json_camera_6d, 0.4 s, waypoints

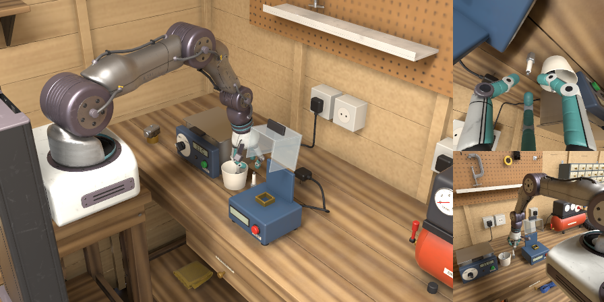R 68 30 1500, 19 73 65, -72 -35 60, 30, tips 0 -22 123, 19 11 123, -19 11 123. Camera 899, -1 -86 -51
{"arm": {"position": [0.068, 0.030, 1.500], "rotation": [-0.672, 0.583, -0.457, -0.716, -0.351, 0.604], "gripper": 0.030, "thumb": [0.000, -0.022, 0.123], "index": [0.019, 0.011, 0.123], "middle": [-0.019, 0.011, 0.123]}}

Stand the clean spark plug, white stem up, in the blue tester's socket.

{"arm": {"position": [0.078, 0.077, 1.539], "rotation": [-0.672, 0.583, -0.456, -0.715, -0.350, 0.605], "gripper": 0.030, "thumb": [0.000, -0.022, 0.123], "index": [0.019, 0.011, 0.123], "middle": [-0.019, 0.011, 0.123]}}
